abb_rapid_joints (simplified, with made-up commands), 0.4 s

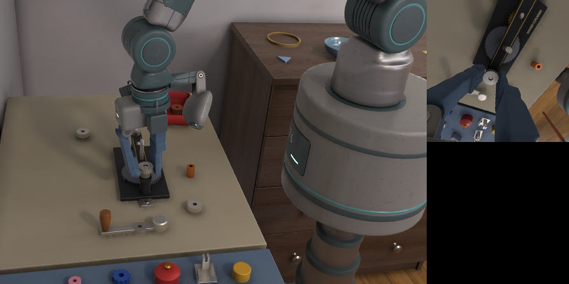R joints -18 39 114 1 31 -90, 487 147 69, -6 -2 -100, -95 -31 7, 27. Torso joints 257. Base. Camera 523 991 652, -15 -84 -52, -99 11 10
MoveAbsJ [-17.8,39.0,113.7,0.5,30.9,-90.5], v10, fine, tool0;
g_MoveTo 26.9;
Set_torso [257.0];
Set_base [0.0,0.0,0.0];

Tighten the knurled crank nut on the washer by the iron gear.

MoveAbsJ [-17.8,39.0,113.6,1.4,31.2,-77.6], v10, fine, tool0;
g_MoveTo 16.3;
